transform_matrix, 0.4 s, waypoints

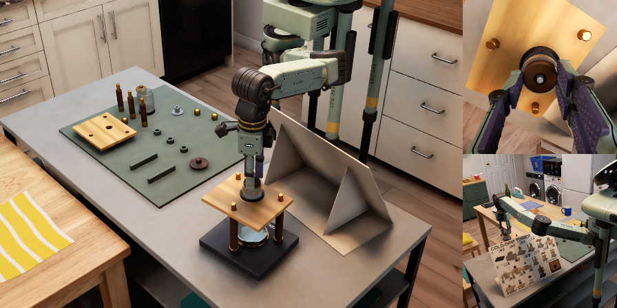R 729 354 1020, 0 1 -100, -82 -57 0, 39. Base. Camera 1470 1071 1828, -56 -59 -58, -72 69 -1
matrix: 0.573 -0.820 -0.004 0.729 -0.820 -0.573 0.005 0.354 -0.007 0.000 -1.000 1.020; gripper: 0.039
base: 0.000 0.000 0.000

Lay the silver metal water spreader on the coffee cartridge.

matrix: 0.573 -0.820 -0.004 0.729 -0.820 -0.573 0.006 0.354 -0.007 0.000 -1.000 1.020; gripper: 0.053
